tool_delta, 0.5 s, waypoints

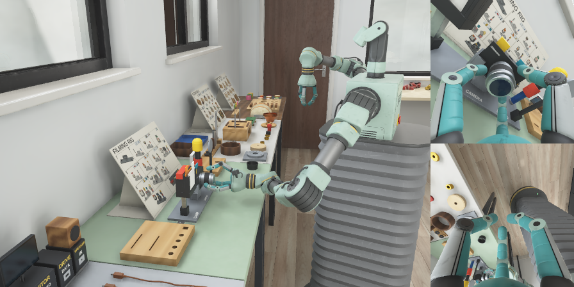R 467 391 1918, 0 100 0, 49 0 -87, 19, tips 0 -18 146, 15 9 147, -15 9 146. L -36 574 1364, -98 -1 20, 5 -98 21, 61, tips 0 38 146, 33 -20 146, -34 -19 146. Base. Camera 670, -1 30 95, 100 2 0

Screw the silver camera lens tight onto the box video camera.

R500500500500500500501t500500500i500500500m499500500 L501500499502500430492t500497500i497502500m504502500 B500500500
